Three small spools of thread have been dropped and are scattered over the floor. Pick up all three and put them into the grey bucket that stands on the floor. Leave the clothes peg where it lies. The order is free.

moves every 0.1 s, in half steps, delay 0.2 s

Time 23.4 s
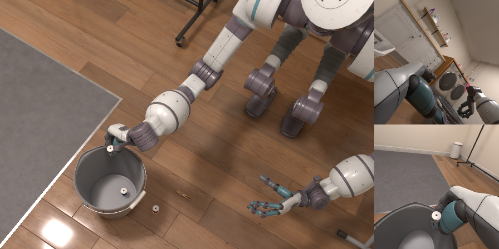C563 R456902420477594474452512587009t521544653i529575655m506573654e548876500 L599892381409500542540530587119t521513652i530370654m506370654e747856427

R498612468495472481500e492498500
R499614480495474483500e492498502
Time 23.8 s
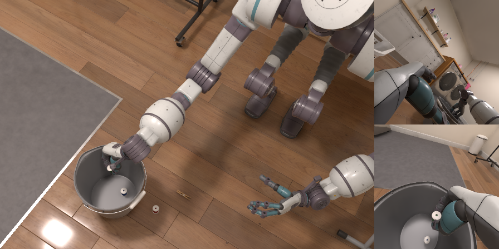C563 R456922409497595469437522574009t521544653i530574654m506572653e545874496 L599892381409500542540530587119t521513652i530370654m506370654e747856427

R495616497496478486500
R496604501497484488500
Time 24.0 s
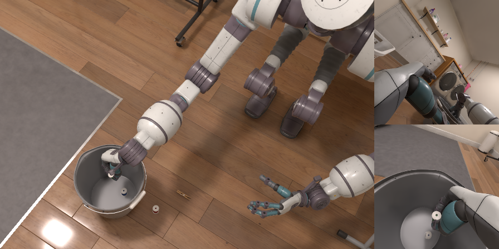C563 R456934407505595468432527568009t521544653i530574654m506572653e544874496 L599892381409500542540530587119t521513652i530370654m506370654e747856427

R497590503496488493500
R495568503497492495500
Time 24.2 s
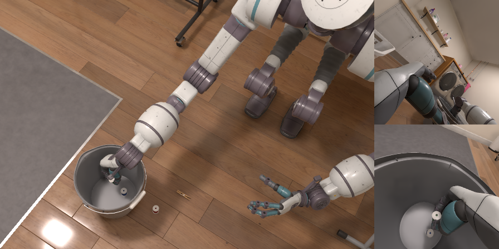C563 R456945406513594468428531562009t521544653i530574654m506572653e542873495 L599892381409500542540530587119t521513652i530370654m506370654e747856427

R495550503499494496500t502506499i500494499
R497528503t501502500i500498500
